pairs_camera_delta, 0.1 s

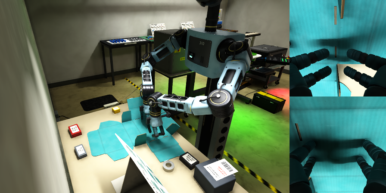R 20 161 1160, 1 89 45, 39 41 -82, 88, tips 18 -50 131, 19 54 131, -19 47 132, -19 -55 131. L 55 213 999, 1 89 46, 39 42 -82, 27, tips 19 22 110, 19 -21 110, -19 -19 110, -19 19 110. Base. Camera 689, -1 -89 -46

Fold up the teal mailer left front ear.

R: position x=+0 y=+11 z=+9 rotation rx=+0.3 ry=+0.0 rz=-0.3 grip=+5 thumb thumb_x=+0 thumb_y=-4 thumb_z=+1 index index_x=+0 index_y=+0 index_z=+0 middle middle_x=+0 middle_y=+7 middle_z=+0 ring ring_x=+0 ring_y=+1 ring_z=+0 | L: position x=-34 y=-4 z=-20 rotation rx=+0.0 ry=+0.0 rz=+0.0 grip=+13 thumb thumb_x=+0 thumb_y=+7 thumb_z=+2 index index_x=+0 index_y=-8 index_z=+2 middle middle_x=+0 middle_y=-9 middle_z=+2 ring ring_x=+0 ring_y=+9 ring_z=+3 | base forward=+0 left=+0 turn_left=+0.0
